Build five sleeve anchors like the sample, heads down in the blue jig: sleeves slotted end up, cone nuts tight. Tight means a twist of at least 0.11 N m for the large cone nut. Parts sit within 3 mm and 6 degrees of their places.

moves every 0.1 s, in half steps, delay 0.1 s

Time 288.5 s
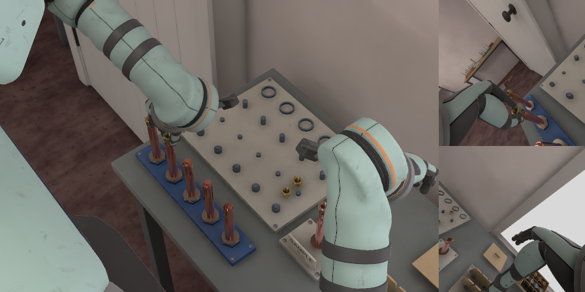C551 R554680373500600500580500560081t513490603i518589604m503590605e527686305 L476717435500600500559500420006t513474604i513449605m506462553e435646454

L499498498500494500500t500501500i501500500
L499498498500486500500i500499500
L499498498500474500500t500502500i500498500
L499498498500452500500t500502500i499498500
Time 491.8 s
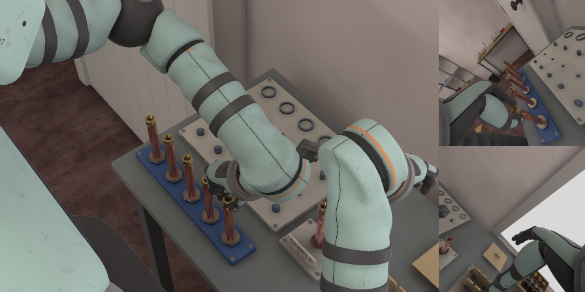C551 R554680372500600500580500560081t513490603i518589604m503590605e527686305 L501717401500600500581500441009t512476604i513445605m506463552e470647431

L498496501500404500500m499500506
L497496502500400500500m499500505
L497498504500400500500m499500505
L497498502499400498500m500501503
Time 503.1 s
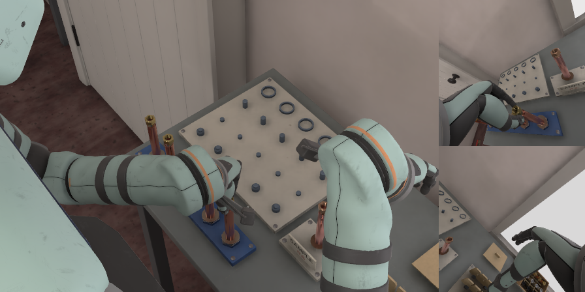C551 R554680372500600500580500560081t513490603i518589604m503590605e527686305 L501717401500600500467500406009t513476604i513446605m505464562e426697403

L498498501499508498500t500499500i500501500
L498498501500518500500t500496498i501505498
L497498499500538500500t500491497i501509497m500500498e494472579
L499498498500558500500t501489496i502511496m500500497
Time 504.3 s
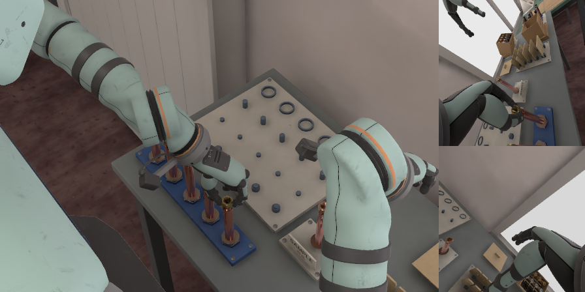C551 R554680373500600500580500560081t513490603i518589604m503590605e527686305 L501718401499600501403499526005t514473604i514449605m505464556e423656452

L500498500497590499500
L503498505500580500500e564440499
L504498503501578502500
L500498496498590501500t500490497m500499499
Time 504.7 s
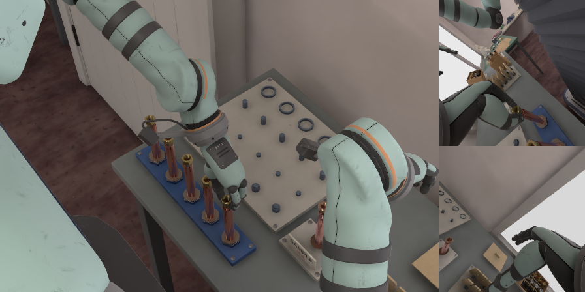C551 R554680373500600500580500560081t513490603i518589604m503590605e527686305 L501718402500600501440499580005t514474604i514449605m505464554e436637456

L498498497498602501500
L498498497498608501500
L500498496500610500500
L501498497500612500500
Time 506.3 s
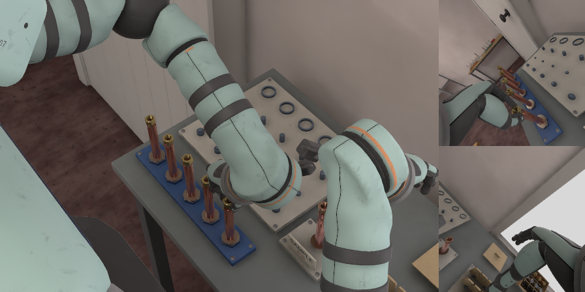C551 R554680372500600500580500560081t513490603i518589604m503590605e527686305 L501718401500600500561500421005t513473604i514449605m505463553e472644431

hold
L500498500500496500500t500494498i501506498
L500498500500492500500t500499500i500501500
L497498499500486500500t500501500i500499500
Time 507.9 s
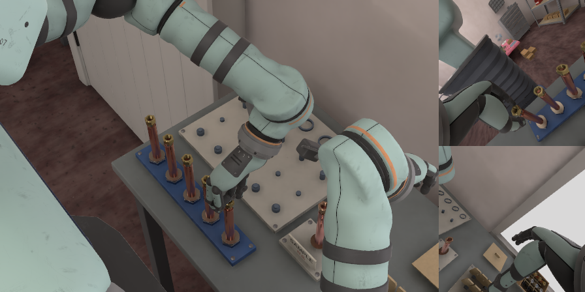C551 R554680372500600500580500560081t513490603i518589604m503590605e527686305 L501718401500600501571499570016t513480604i513441605m506463561e460643442

L497498499499400498500
L497498499499400498500e427494538
L497498499499400498500
L497498499502400499500
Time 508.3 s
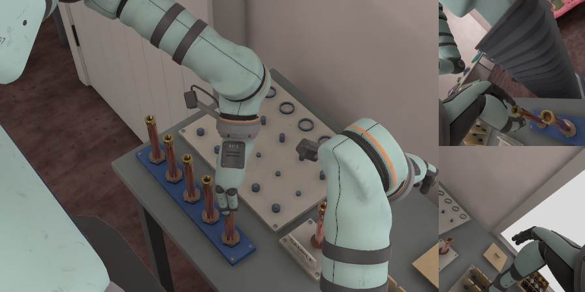C551 R554680373500600500580500560081t513490603i518589604m503590605e527686305 L501718401500600500502500600016t513480604i513441605m506463563e445642451

L497498499502404499500
L497496495499412498500e468484513
L496494489496420497500e440548504
L498496492499418498500e424592492
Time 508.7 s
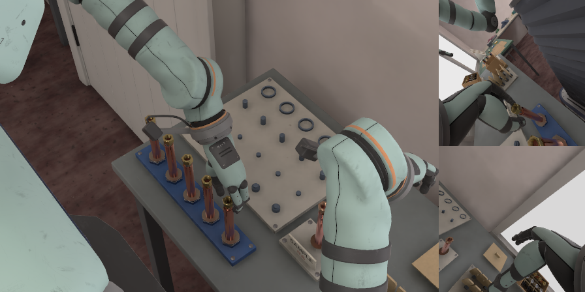C551 R554680373500600500580500560081t513490603i518589604m503590605e527686305 L501718402499600501435499576016t513480604i513441605m506463563e436637456

L498498501502408499500e432604476
L501498502502400499500
L501496502501396497500
L502496499503396498500
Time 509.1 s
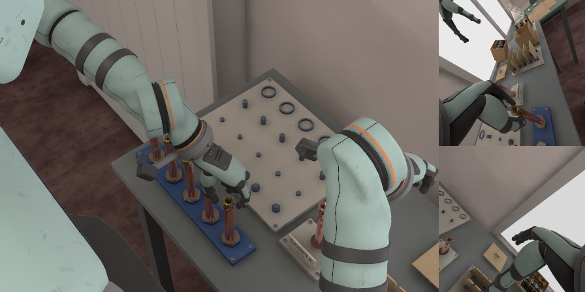C551 R554680373500600500580500560081t513490603i518589604m503590605e527686305 L501718401499600499402499519016t513480604i513441605m506463563e423657452

L501498497503396498500
L499498498502396499500
L499498498503396501500
L499498498504404503500e522598359
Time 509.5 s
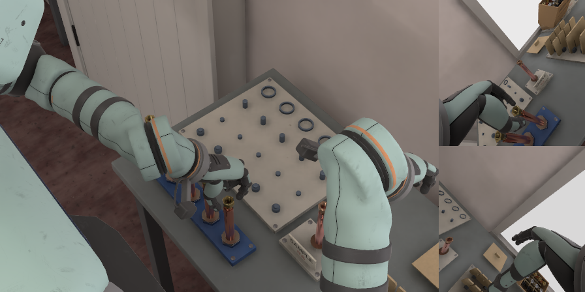C551 R554680373500600500580500560081t513490603i518589604m503590605e527686305 L501717401501600498417499444016t513480604i513441605m506463563e423680435

L498498497503424501500
L498498497503448501500
L496498497504470503500
L496498497504484503500
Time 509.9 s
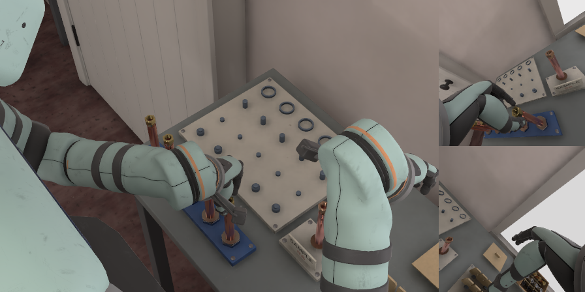C551 R554680372500600500580500560081t513490603i518589604m503590605e527686305 L501717401501600499462499408016t513480604i513441605m506463563e426696409

hold
L497498499
hold
hold
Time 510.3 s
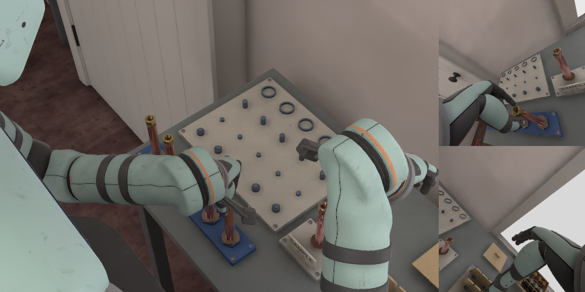C551 R554680372500600500580500560081t513490603i518589604m503590605e527686305 L501717401500600500469500405016t513480604i513441605m506463563e427697404

L499498498500502500500t500495500i500504500
hold
L498498501500504500500t500495500i500505500
Lt500496500i500505500
L497498499500504500500t500496500i500505500
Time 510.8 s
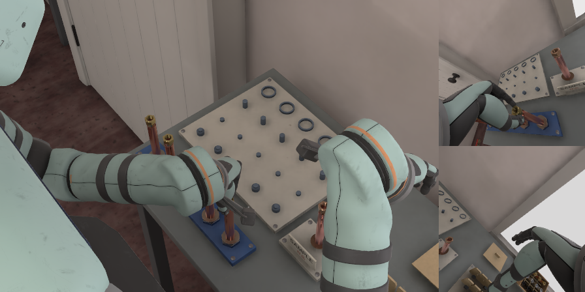C551 R554680372500600500580500560081t513490603i518589604m503590605e527686305 L501718401500600500467500406010t513476605i513444605m506463563e427697405

L499498498500504500500t500496500i500505500
L499496498500508500500t500499500i500501500
L497498499500516500500t500496498i501505498m500500499e497486540
L497498499500536500500t500491497i501509497m500500497
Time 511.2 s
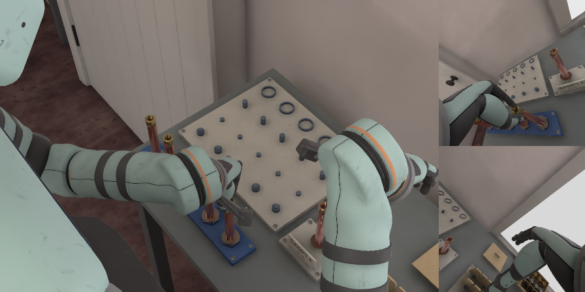C551 R554680372500600500580500560081t513490603i518589604m503590605e527686305 L501717401500600500463500407006t513474605i513447606m506463563e426696407

L500498500500558500500t501489496i502511496
L498498501498582501500m500500497
L498496501498602501500t500490497m500500497
L497496499498610501500e484378623
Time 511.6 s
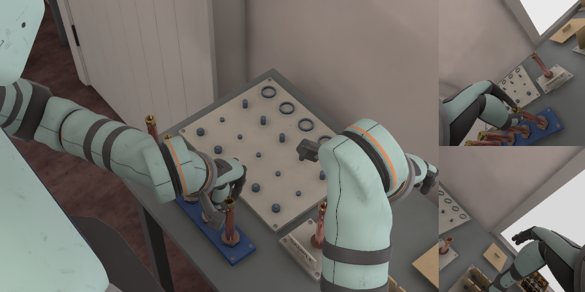C551 R554680372500600500580500560081t513490603i518589604m503590605e527686305 L501718401500600501428501430005t514473604i513449605m506463560e425685429

L497496499498610501500m500500497
L497498499497610502500
L498498497497610502500
L498496497497608499500i501509497m500500498e544386542
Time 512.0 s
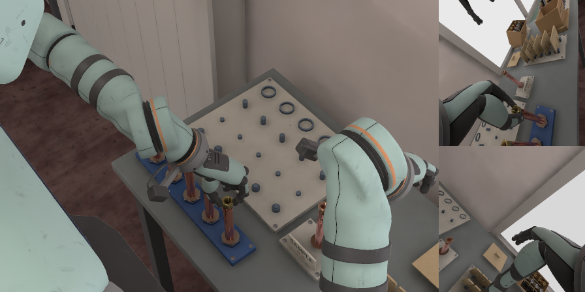C551 R554680373500600500580500560081t513490603i518589604m503590605e527686305 L501718401499600501400499506005t513473604i513449605m506463557e423660450

L499498498497604499500
L501498502497588499500e593382507
L506496506500572500500m500500498e566438495
L505496504502568499500e525510491
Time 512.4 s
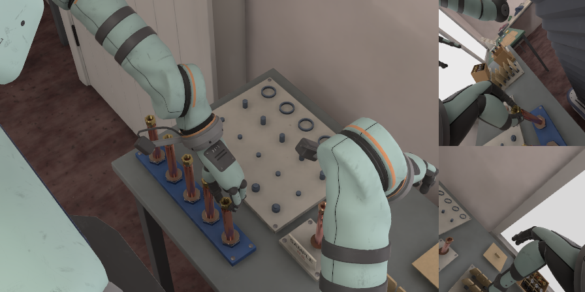C551 R554680373500600500580500560081t513490603i518589604m503590605e527686305 L500718401500600500431500573005t513473604i513449605m506463555e436636456

L498496497498580501500
L495498496498596501500
L498498497498606501500
L501498497500610500500
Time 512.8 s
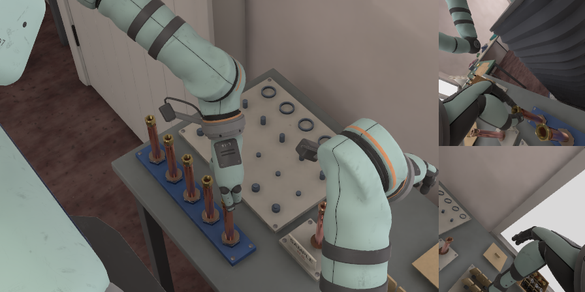C551 R554680373500600500580500560081t513490603i518589604m503590605e527686305 L501718401500600501485500599005t513473604i513449605m506463553e443640453

L503498496500610500500
L500498496503610501500e584498449
L498498497503610501500
L499496498503610501500
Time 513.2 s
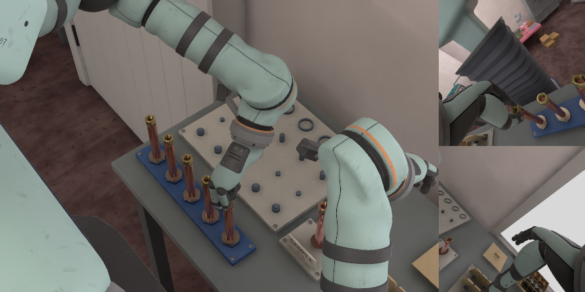C551 R554680373500600500580500560081t513490603i518589604m503590605e527686305 L501718401500600499563500578005t513473604i513449605m506463553e458643444

L499498498502610499500
L497498499503610498500
L498498501503610498500e537490463
L498498501503610498500
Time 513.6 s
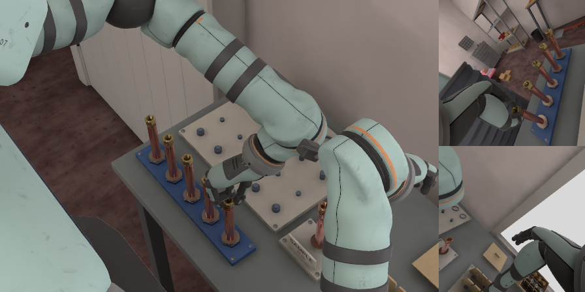C551 R554680372500600500580500560081t513490603i518589604m503590605e527686305 L501718401500600499600500506005t513473604i513449605m506463553e470642434

L499498498502608499500
L499498498502608499500e507500492
L497498499502580499500
L497496499502534499500
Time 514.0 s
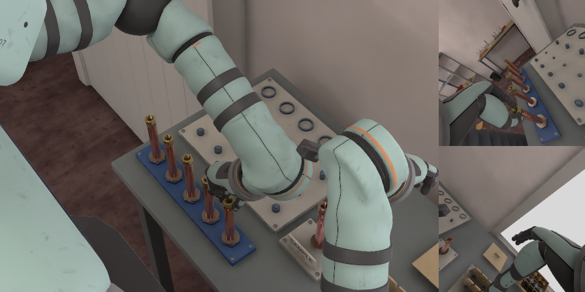C551 R554680372500600500580500560081t513490603i518589604m503590605e527686305 L501718401500600499571499430005t513473604i513449605m506463553e473641430

hold
L500498500500500500500
hold
hold
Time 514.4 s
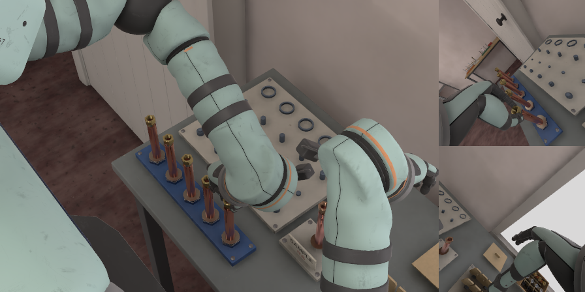C551 R554680372500600500580500560081t513490603i518589604m503590605e527686305 L501718401500600500559500419005t513473604i513449605m506463553e473641430

L497498499500496500500t500493498i501507498m500499499
L497498499500494500500t500498500i500502500m500499500
L497498499500486500500t500501500i500499500m500501500
L497498499500474500500t500501500i500499500m500501501
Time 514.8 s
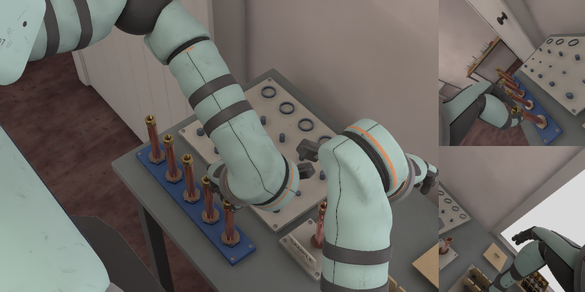C551 R554680372500600500580500560081t513490603i518589604m503590605e527686305 L501718401500600500561500421006t513474604i513448605m506462553e474641430

L497498499500452500500t500502500i500498500
L497498499500430500500t500502500i500497500
L498496501500414500500t500504500i500496500
L498496501500404500500
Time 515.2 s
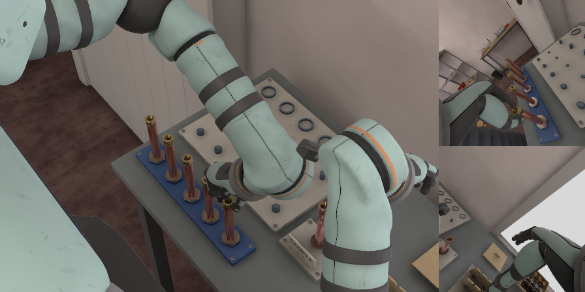C551 R554680372500600500580500560081t513490603i518589604m503590605e527686305 L501718401500600500585500447009t513476604i513446605m506463554e474640430

L497496499500400500500
L497498499499398498500i500499500m500500504
L498498501499398498500t500501500i500499500m500500505
L498496501500400500500i500499500m500501506
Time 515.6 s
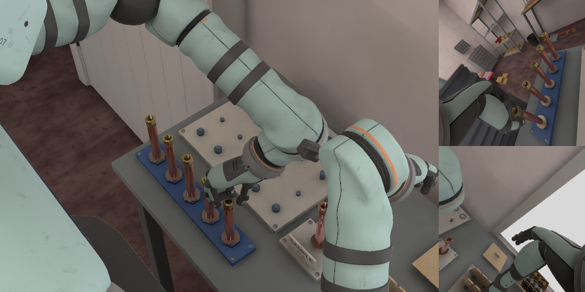C551 R554680372500600500580500560081t513490603i518589604m503590605e527686305 L501718401500600500598500520013t513479604i513443605m506463554e470640435

L497496499498400501500t500501500i500499500m499500505
L497498499499400498500t500501500i500499500
L497498499499400498500e431500548
L497498499499398498500m500500502
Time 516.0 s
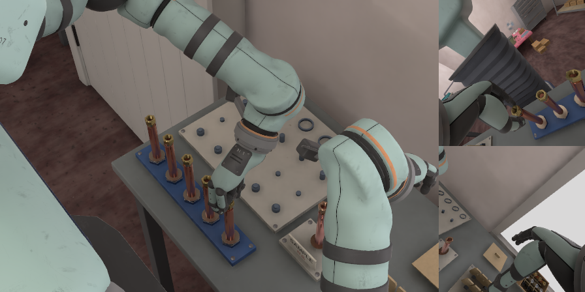C551 R554680372500600500580500560081t513490603i518589604m503590605e527686305 L501718401500600501556499583014t513480604i513441605m505464561e458642445

L497498499499398498500m500500501
L497496499499400498500e438480532
L497498499502400499500
L499498498502402499500e492436514
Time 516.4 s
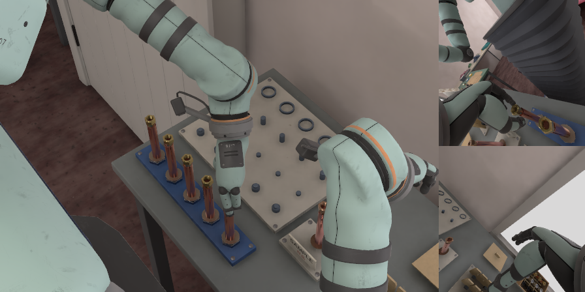C551 R554680373500600500580500560081t513490603i518589604m503590605e527686305 L501718401499600501482499598015t512480604i513441605m505464562e444639453

L497496495498420497500e499450507
L497494490496438497500e462518510
L497496490497444499500e433574508
L497498499500436500500
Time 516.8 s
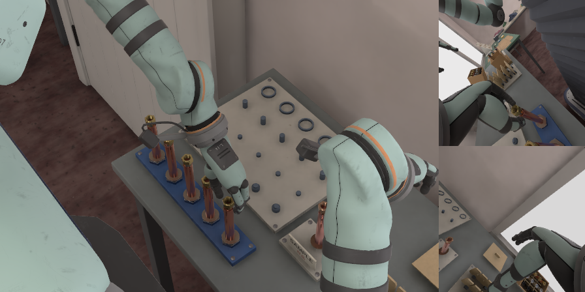C551 R554680372500600500580500560081t513490603i518589604m503590605e527686305 L501718401499600500429499570015t512480604i513441605m505464562e439633456

L498498501502420499500
L501496502502404499500
L503496501501396497500
L502496499501396497500
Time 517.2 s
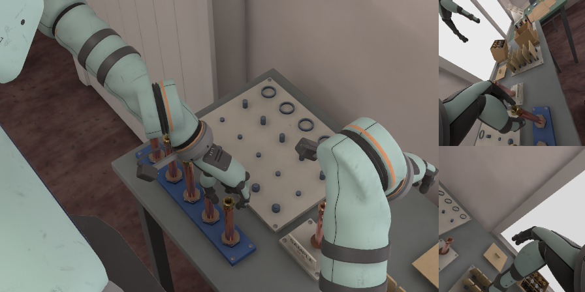C551 R554680373500600500580500560081t513490603i518589604m503590605e527686305 L501718401499600500402499519015t512480604i513441605m505464562e425653453

L501498497502396499500
L500498496503396501500
L498498497504398500500e524608391
L498498497503406501500
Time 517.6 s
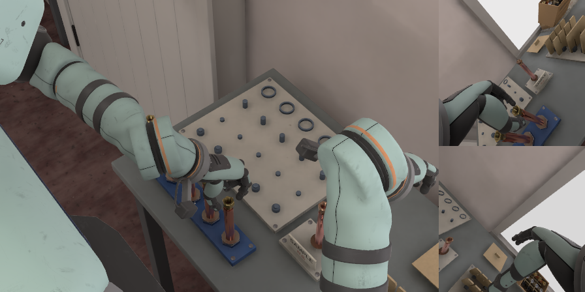C551 R554680373500600500580500560081t513490603i518589604m503590605e527686305 L501718401500600498417499444015t512480604i513441605m505464562e426675439

L500498496503424501500
L497498495503446501500
L498498497503470501500e501536419
L498498497501486502500
